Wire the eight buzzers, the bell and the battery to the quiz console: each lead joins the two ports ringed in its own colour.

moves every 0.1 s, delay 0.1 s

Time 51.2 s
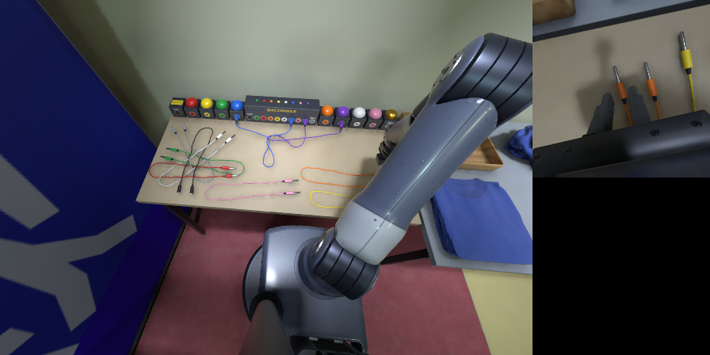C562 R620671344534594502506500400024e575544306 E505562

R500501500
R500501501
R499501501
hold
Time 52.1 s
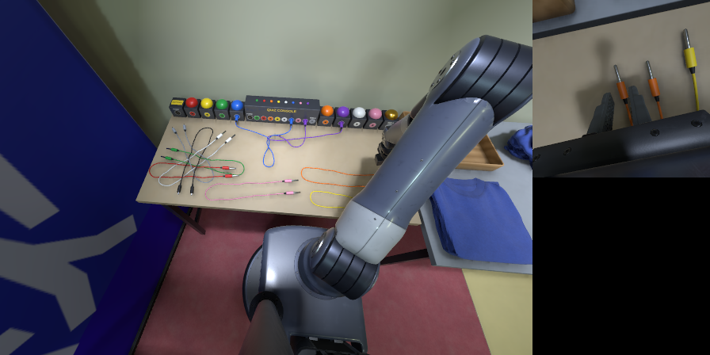C562 R620675345534594502506500400024e576547309 E505562

R502521500
R500516499
R499509499
hold
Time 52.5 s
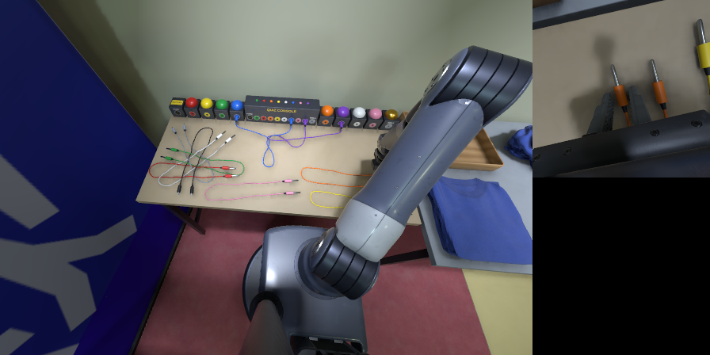C562 R621681345534594502506500400024e579551312 E505562

hold
R500503499500499500476
hold
R500503502501500500500
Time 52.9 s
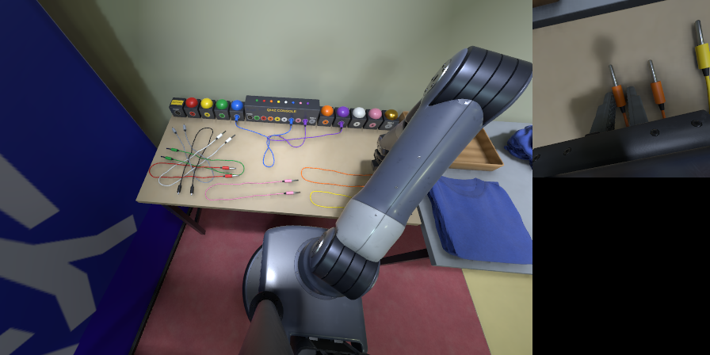C562 R621681344534594502506499400014e579551312 E505562

hold
hold
hold
R498495502501499500500
R495486503501498500500
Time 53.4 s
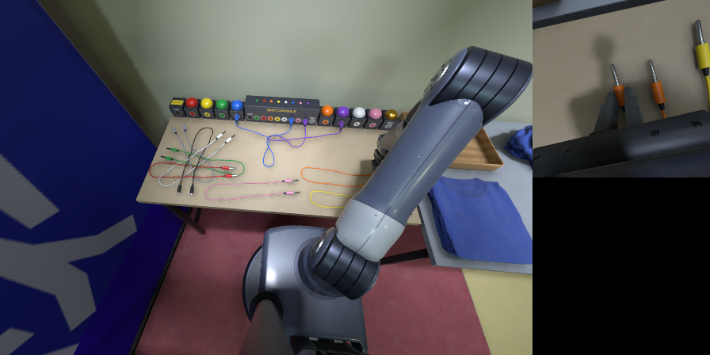C562 R621681345534594502506500400012e579551312 E505562

R487474505501495500500
R477469509500491500500
R464478515500487500500
R453491519500484501500
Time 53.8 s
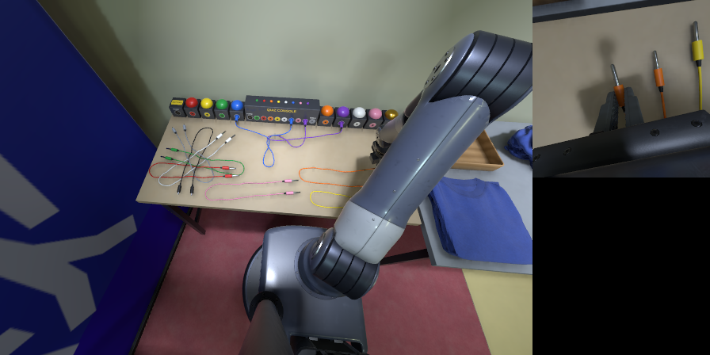C562 R613670348534594506516501401012e572544308 E505562

R449498522500483500500
R448500522500483500500
R448500522500483501500
R447500522500483501500
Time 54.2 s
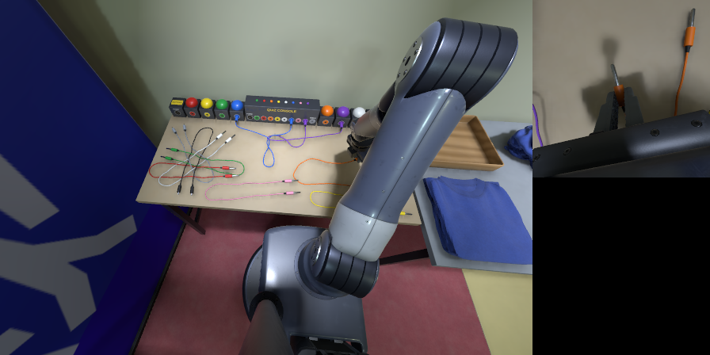C562 R591668357532594514541500409012e561541309 E505562

R446501522500482501500
R445501523500482500500
R445501523500482500500
R445501523500482501500
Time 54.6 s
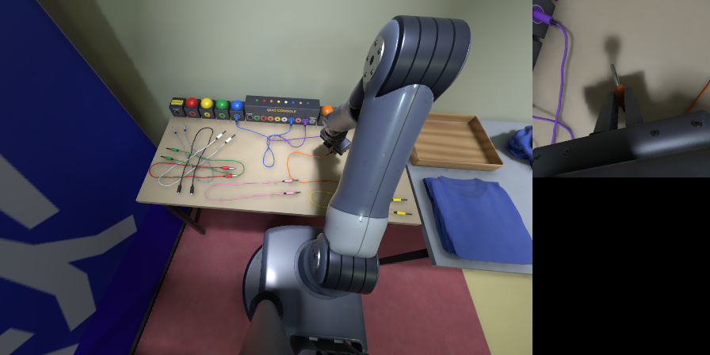C562 R568668368527594522563500422012e549541312 E505562

R445500523501481501500
R446500523501481501500
R445500522500482501500
R443500523500481500500
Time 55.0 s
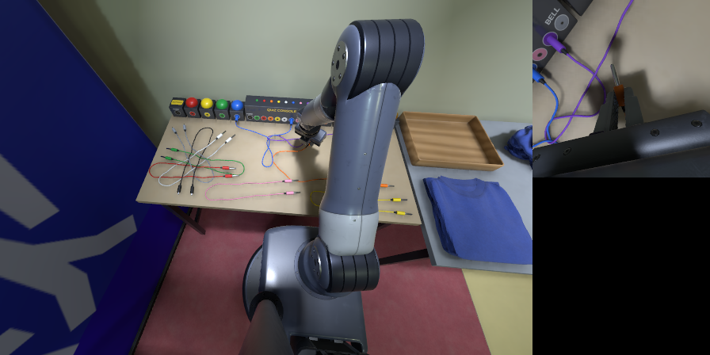C562 R544668378519594528582500443012e538543314 E505562

R443500524500481500500
R444501523500481501500
R445501525500481501500
R447504526500481500500
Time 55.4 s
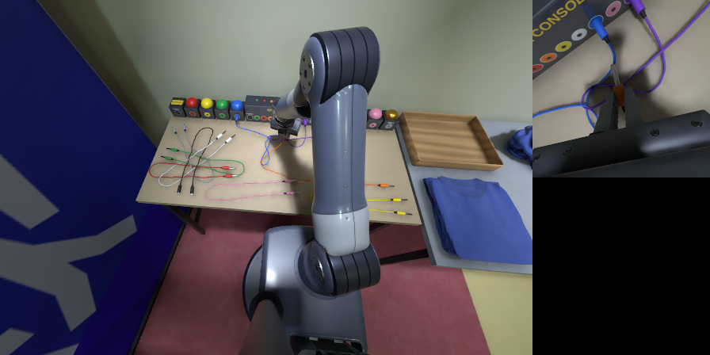C562 R520668388510594532595500468012e527547317 E505562

R461512529500483500500
R478518530501487501500
R492516524501492501500
R500511514501496501500
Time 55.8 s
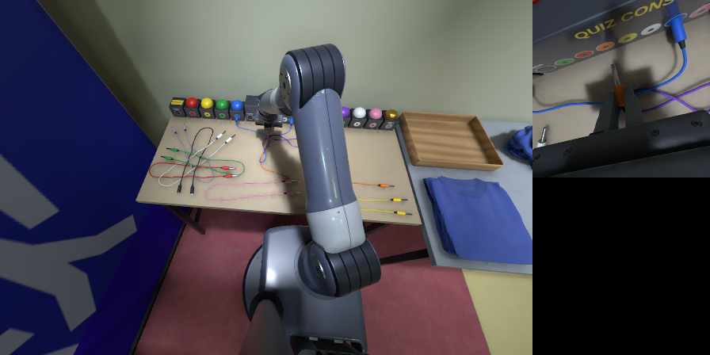C563 R505673401503594534600500491012e520556324 E505562

hold
R502502501500500500500
hold
hold
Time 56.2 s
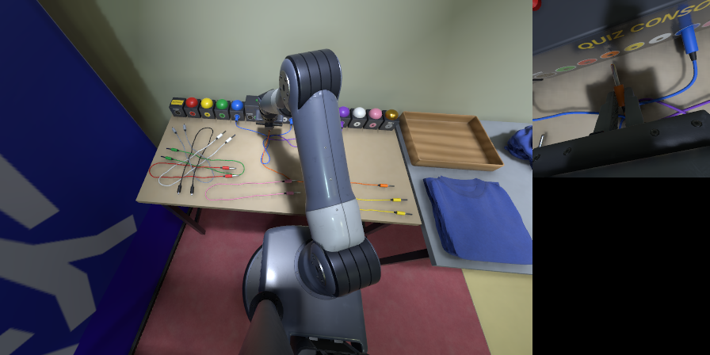C562 R505675403502594534600501493012e520560327 E505562

hold
hold
R501499498
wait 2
R501500499
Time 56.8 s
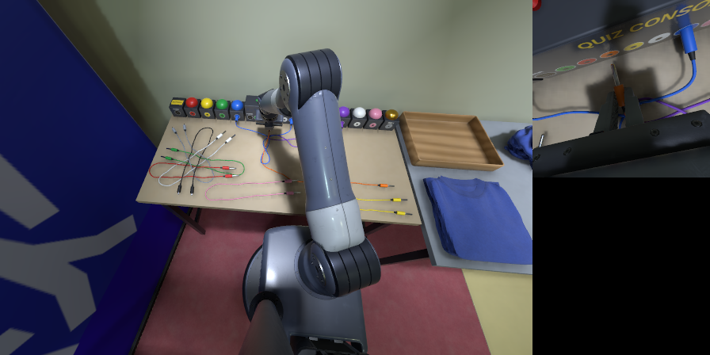C562 R505675403502594534600501493012e520560327 E505562

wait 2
R501501502
R502501506501499500500
R502501509
R502500510
R502500511
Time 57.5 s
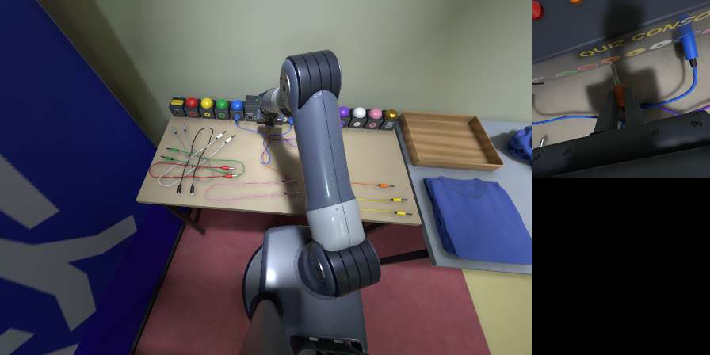C562 R505675406502594535600500494012e521561328 E505562

R502500512
R502500513502500500500
R502499513
R502499512
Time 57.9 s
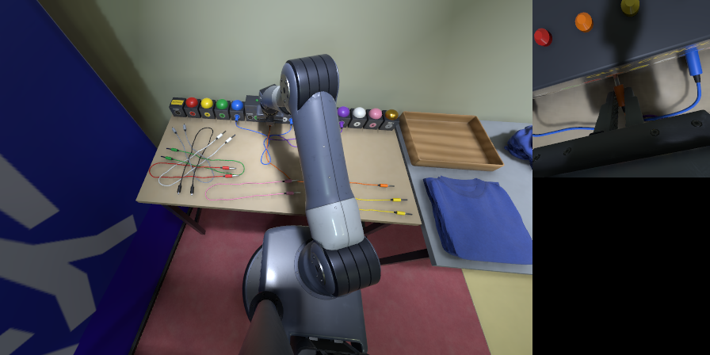C562 R506675411502594535600500494012e521564330 E505562

R502499514
R502499515
R501499513503500500500
R501499510
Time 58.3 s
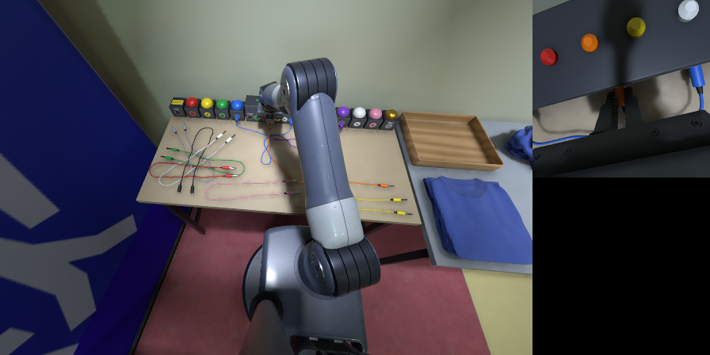C562 R506675414502594534600500493012e521567332 E505562

hold
hold
R501499505502500500500
R500499500500500501510
R500499500500500501509
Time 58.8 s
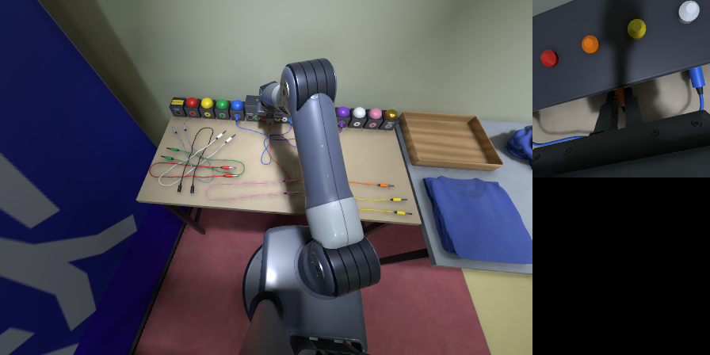C562 R506675415502594534600500493012e521567332 E505562

R501499500
hold
hold
hold
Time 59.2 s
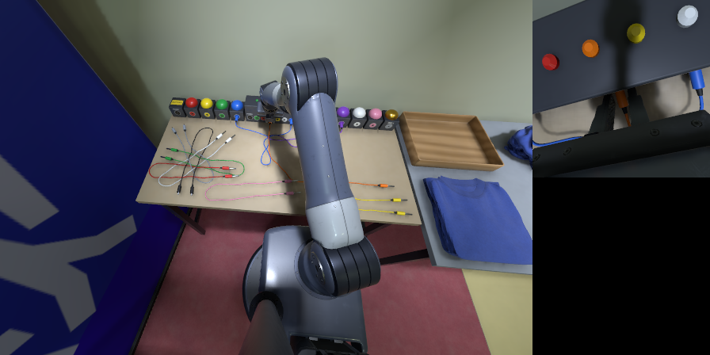C563 R506675414501594534600501493021e521566331 E505562

hold
hold
R500494496
R501486492500502500500
R507477485500505500500
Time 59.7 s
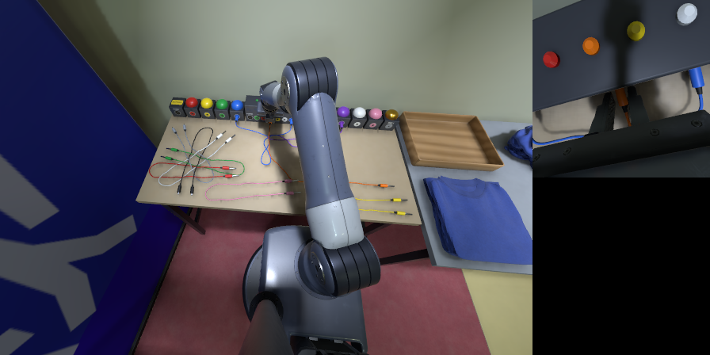C563 R506674414501594534600501493021e521565331 E505562

R516474479500508500500
R528481474500513500500
R538492471500516500503
R543497469500518500500
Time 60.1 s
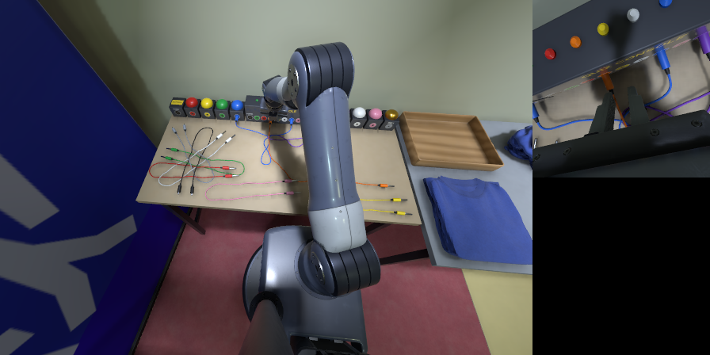C562 R512665406506594534598501481021e524555324 E505562

R545497468500518500500
R546497468500519500500
R547498468499519500500
R549498466499519499500
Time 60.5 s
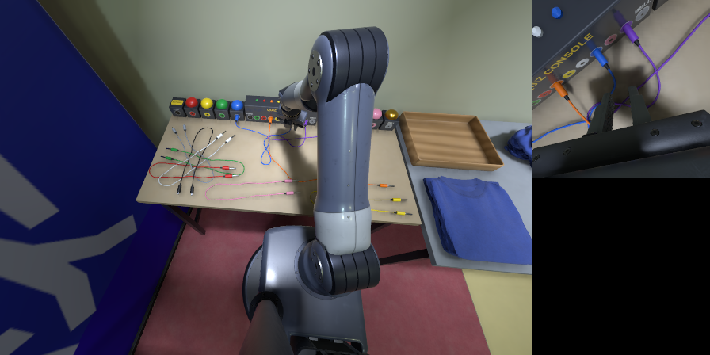C562 R531663392514594531589501455024e532546317 E505562

R549499465500519499500
R549500465500520500500
R551501465500520500500
R551503465500519500500
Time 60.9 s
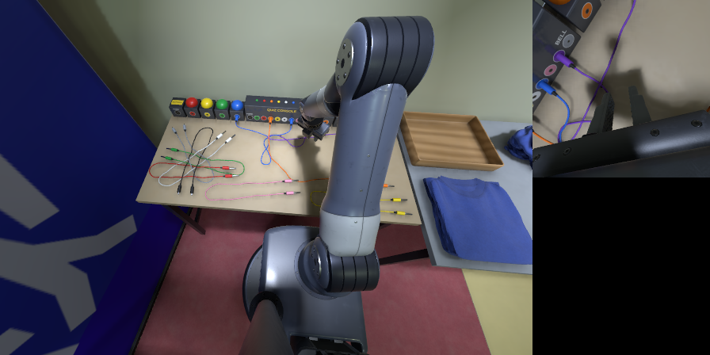C562 R552662377523594525572501431024e540541311 E505562

R552504463500519500500
R552505464499519499500
R553506463499519499500
R552508463500519500500
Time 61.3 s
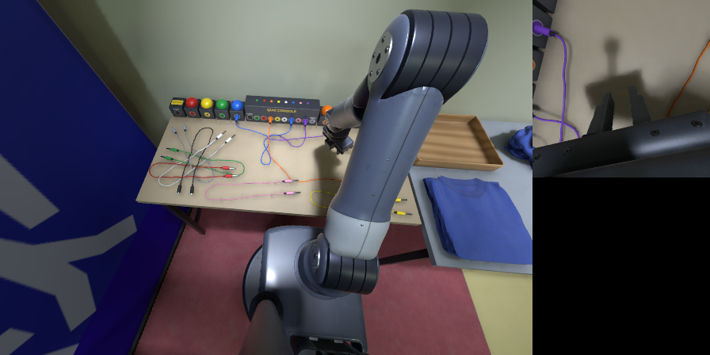C562 R575664362529594518550501413024e550538307 E505562

R552509464500518500500
R552510464500518499500
R550509465500517499500
R548509466500517499500
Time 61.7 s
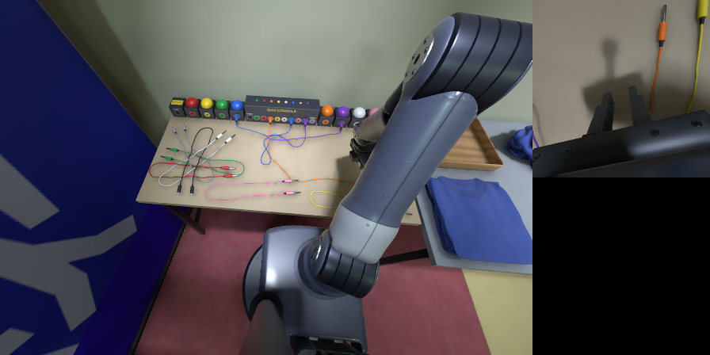C562 R597667347532594509524501403024e562538304 E505562

R543508469499515499500
R534507476499511500500
R521504485500507500500
R510502493500504499500
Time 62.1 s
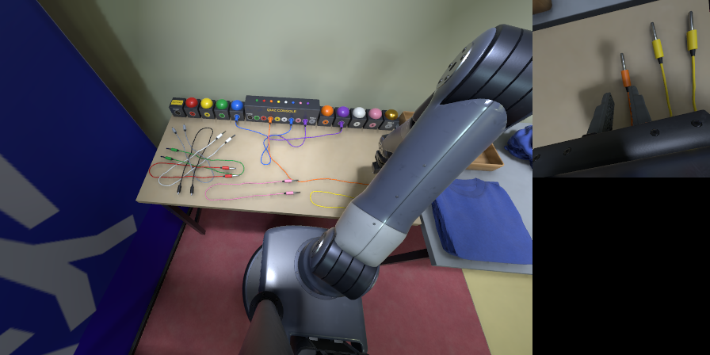C562 R615670334533594501503501400024e573540302 E505562

hold
hold
hold
hold
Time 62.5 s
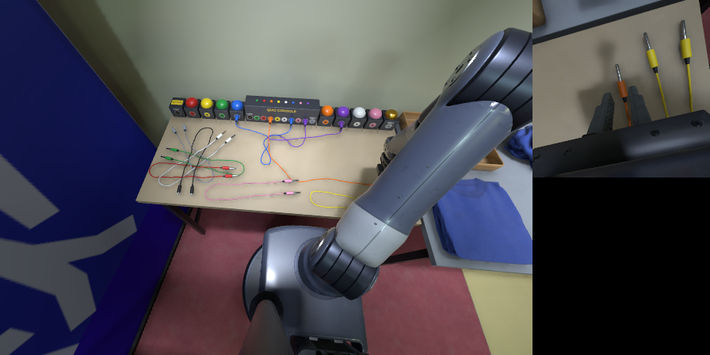C562 R617670332534594500499501400024e574541301 E505562

hold
R499502500
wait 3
R502510500500502500500
R504520500500504500500
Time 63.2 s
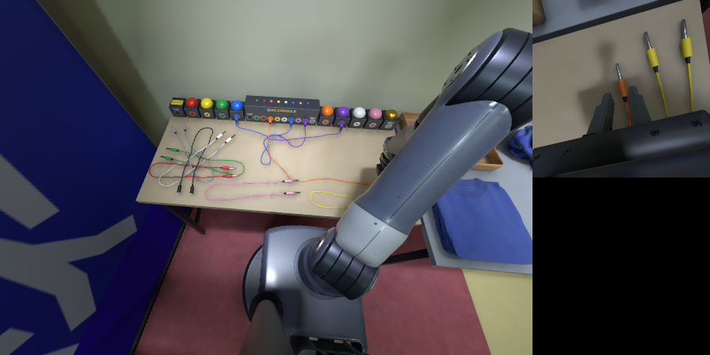C562 R617671332534594500499500400024e574541302 E505562

R503524500500504500500
R502522499
R501515500
R500508499
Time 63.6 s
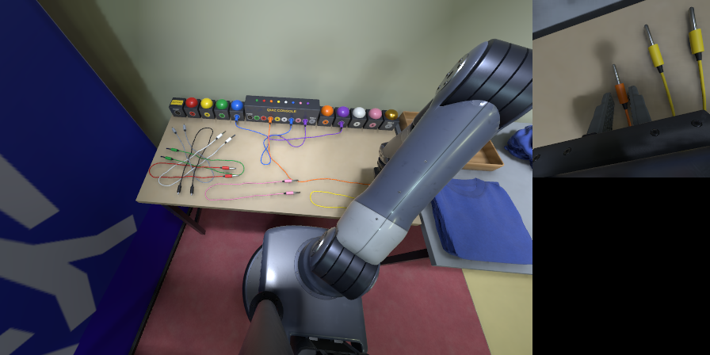C562 R618680332534594498495500400024e579548308 E505562

R499504499
hold
hold
R499503499500501500476
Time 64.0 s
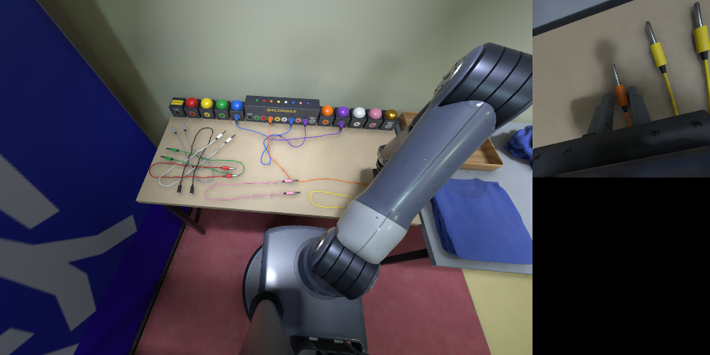C562 R619681332534594499495500400024e579548308 E505562

hold
hold
hold
R500503501
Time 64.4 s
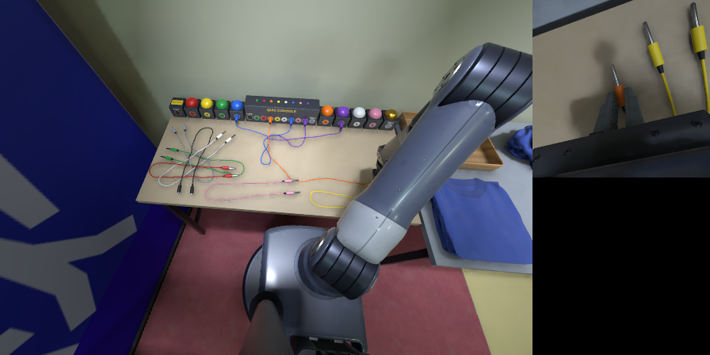C562 R618681332535594498494500400012e579548308 E505562

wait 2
R499495502501499501500
R497485505501497501500
R490473510500492500500
R482469519500485500500
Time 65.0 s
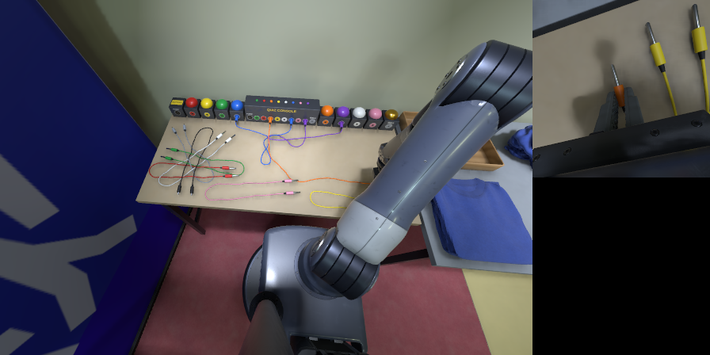C562 R617676333534594499497501400012e575544305 E505562

R472478530500477500500
R465491539500471500500
R462498543500468500500
R462500544500467500500
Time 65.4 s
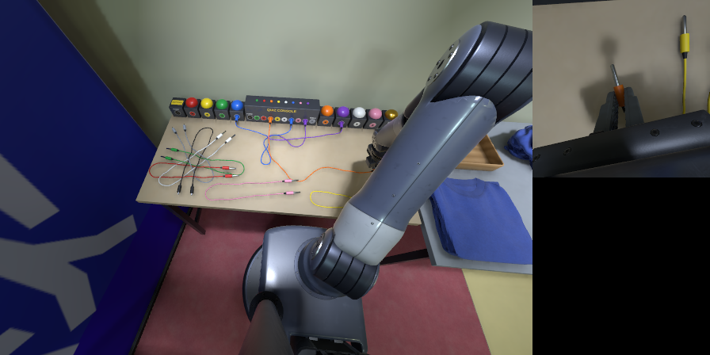C562 R605668348532594511533500406012e566540305 E505562

R461500544500467501500
R460500544500467501500
R460500544501466500500
R460501545501466500500
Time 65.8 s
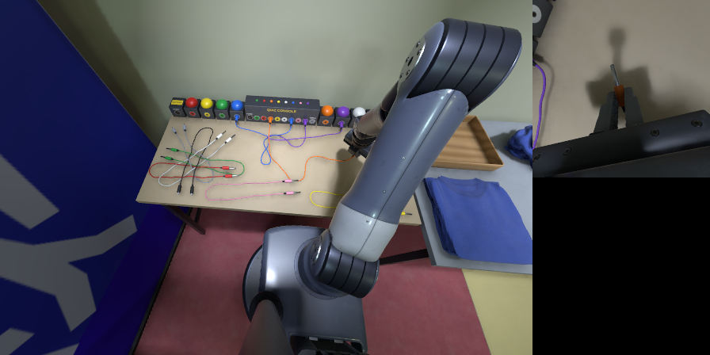C562 R588668367523594525574500433012e559542311 E505562

R461502547500465501500
R463504547500467501500
R473511544501473501500
R484518539501479500500
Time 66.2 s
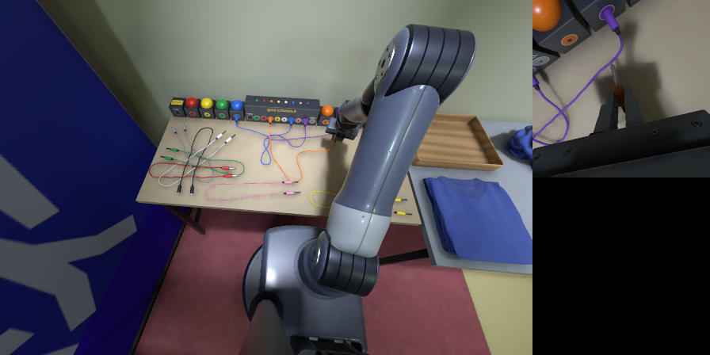C562 R572669387508594533597500477012e555549319 E505562

R494517527500488500500
R499512515500494500500
R501505505
hold
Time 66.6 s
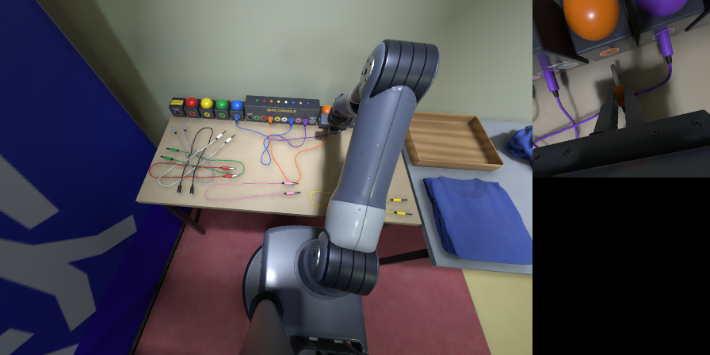C563 R569675397502594533600500493012e556555325 E505562

hold
R501501499
hold
hold
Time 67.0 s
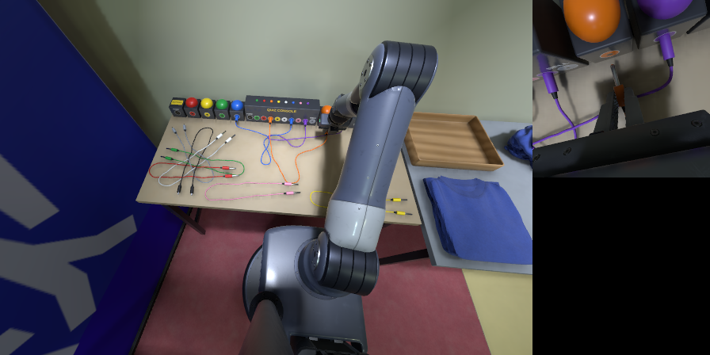C562 R569675398502594534600500493012e556555325 E505562

hold
R501500499
hold
hold
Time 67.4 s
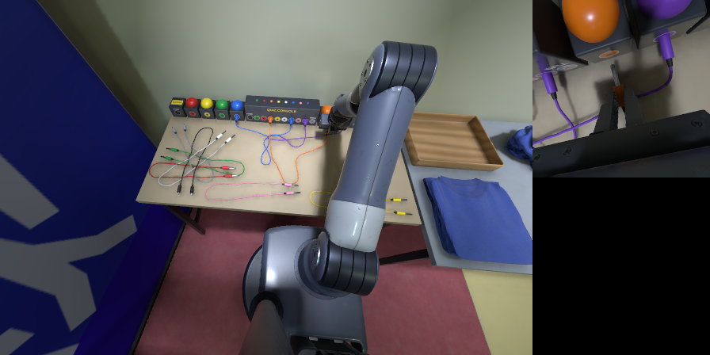C562 R570675398502594534600500493012e556556325 E505562

hold
hold
hold
hold
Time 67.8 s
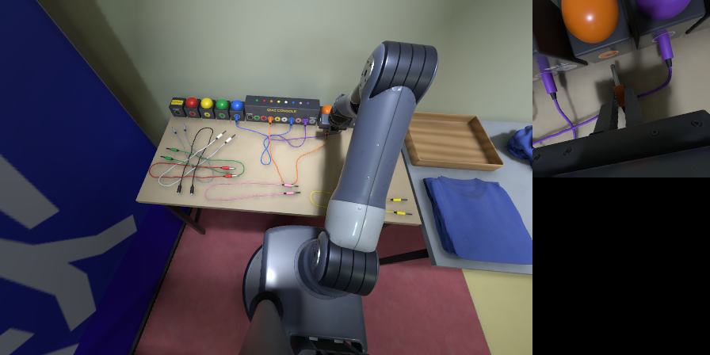C562 R570675398502594534600500493012e556556325 E505562

hold
hold
hold
hold
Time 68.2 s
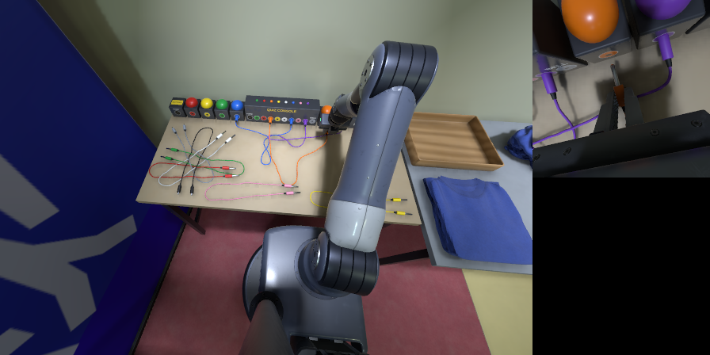C562 R570675398502594534600500493012e556556325 E505562

hold
hold
R500501502501500500500
R500501506502500500500
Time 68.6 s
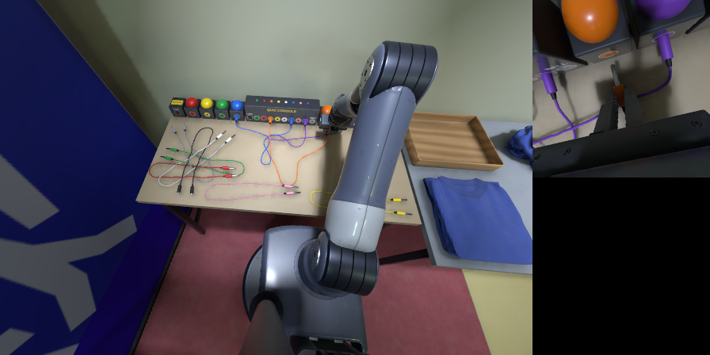C562 R570675398502594534600500493012e556556325 E505562

R500501509
R500500510
R501500511
R501500513501500500500
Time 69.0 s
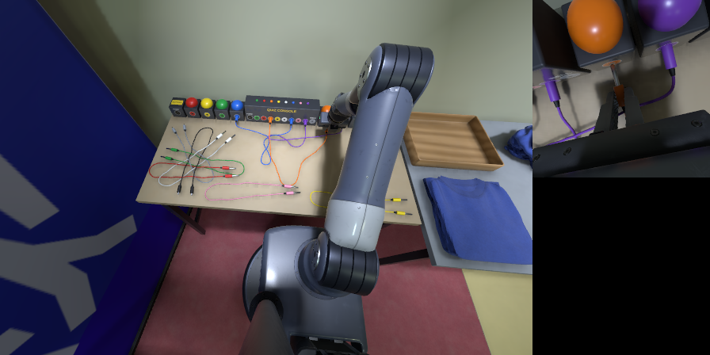C562 R570675401502594535600500493012e556557327 E505562

R501500513502500500500
R501499513
R501499513502500500500
R501499513
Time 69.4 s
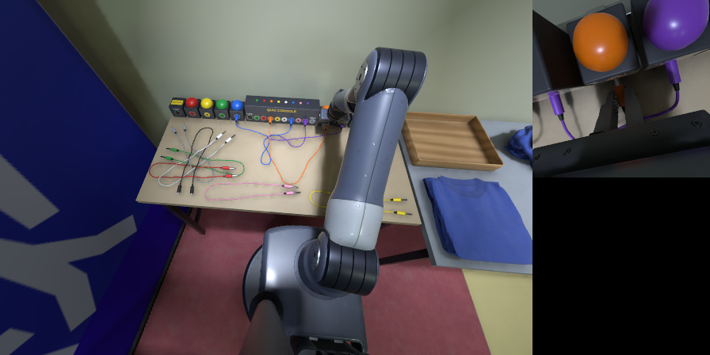C562 R570675406502594535600501493012e556560329 E505562

R501499513
R501499511
R501499510
hold
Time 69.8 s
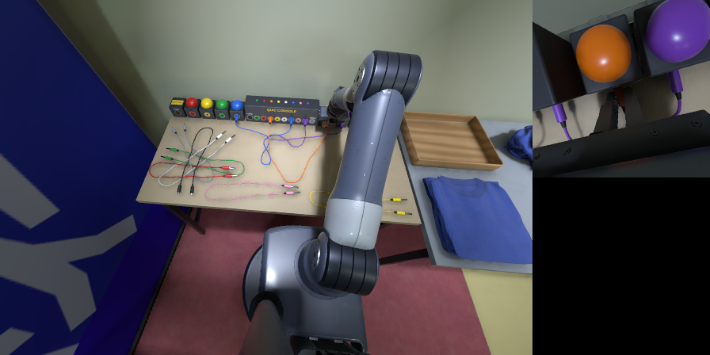C562 R570675409502594535600501493012e556562331 E505562

hold
R500499505502500500500
R500499500500500500510
R500499499500500500509
hold
